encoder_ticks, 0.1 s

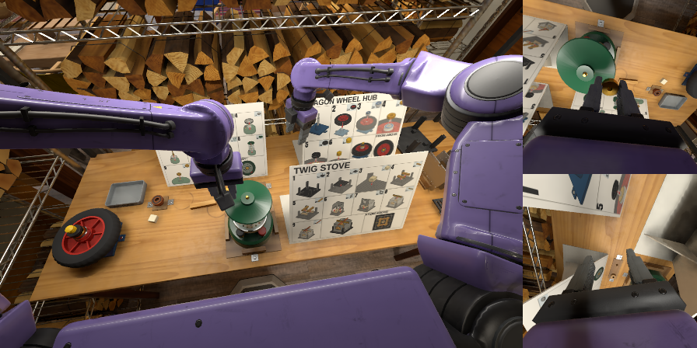R joints 119 29 46 81 -35 -82 -54, 583 -200 222, 0 0 -100, -92 -40 0, 58. L joints 137 26 63 123 -32 -81 102, 349 43 297, 0 1 -100, 1 100 1, 29. Torso joints 831. Base. Camera 120 -12 714, 54 -8 -84, -15 -99 0
3402,2373,2577,2965,1650,1121,1431,58,3602,2343,2767,3443,1685,1125,3213,29,831,0,0,2048

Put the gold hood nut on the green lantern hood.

3402,2371,2577,2965,1651,1120,1432,58,3613,2301,2763,3427,1700,1156,3295,19,830,0,0,2048
